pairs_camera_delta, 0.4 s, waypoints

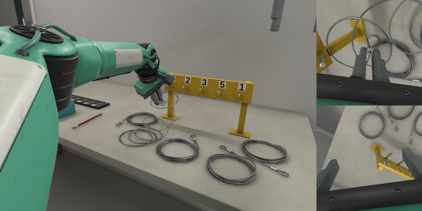R 347 -196 503, -2 95 32, -99 3 -14, 110. L 0 -19 761, 24 62 74, -73 62 -28, 10. Camera 333, 2 -95 -32

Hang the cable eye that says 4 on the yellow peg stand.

R: position x=+0 y=+0 z=+0 rotation rx=+0.1 ry=+0.0 rz=+0.0 | L: position x=+6 y=+0 z=-8 rotation rx=-1.9 ry=-6.2 rz=-8.2 grip=-10
